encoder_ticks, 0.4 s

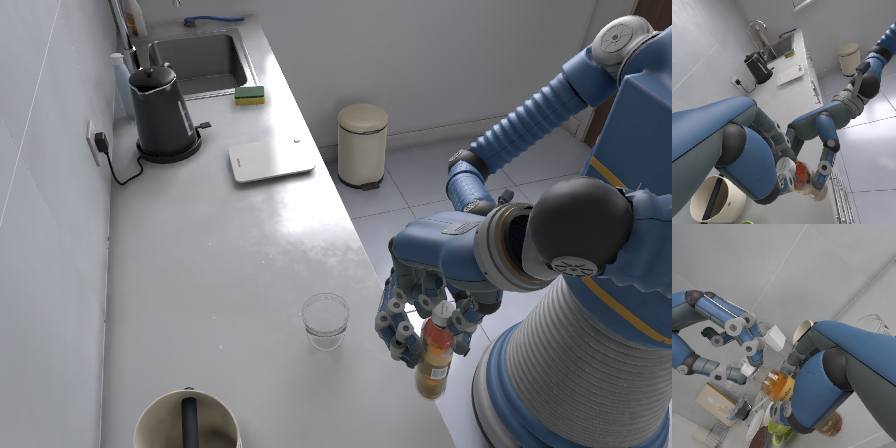R joints 39 15 126 109 -5 39 -51, 698 202 1028, 25 97 -7, 97 -25 2, 44, tips 26 40 197, 36 111 199, 7 109 199, -22 108 193. L joints 126 41 62 84 -42 -61 -39, 703 208 1119, -1 2 -100, -35 94 2, 21, tips 26 -50 197, 42 -97 199, 11 -95 198, -18 -67 91. Torso joints 198. Camera 972 591 1702, -20 -70 -69, -96 28 0
2487,2215,3480,3292,1994,2496,1464,44,26,40,197,36,111,199,7,109,199,-22,108,193,3477,2515,2757,2998,1565,1349,1603,21,26,-50,197,42,-97,199,11,-95,198,-18,-67,91,198

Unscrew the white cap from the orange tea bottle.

2489,2215,3481,3293,1995,2499,1464,29,30,79,186,36,87,193,7,97,195,-21,106,192,3670,2486,2541,3176,1398,1577,2127,6,30,-82,186,38,-80,193,10,-81,192,-18,-68,90,198
